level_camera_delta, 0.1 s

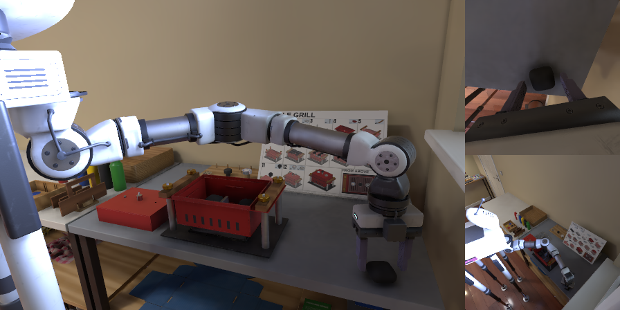R 274 388 498, 0 100 0, 100 0 -6, 68. Base. Camera 423, -2 28 96, 100 6 0

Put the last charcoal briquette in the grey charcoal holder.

R500511500500500500500 B500500500
